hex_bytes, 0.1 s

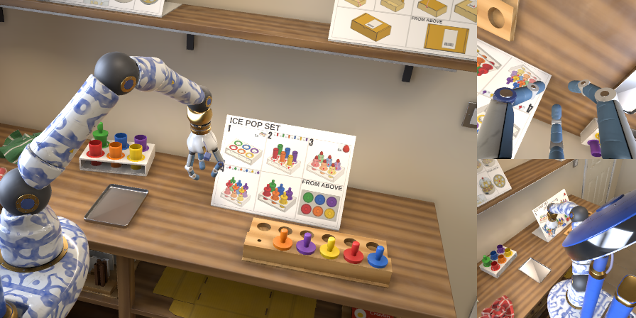R -42 799 1361, 10 99 11, -96 6 29, 44, tips 0 -30 147, 26 15 147, -26 15 147. Base. Camera 957, 4 48 88, 100 -8 0

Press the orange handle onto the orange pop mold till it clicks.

8746EB8117FB823855B18800800800800800800800800800800800800
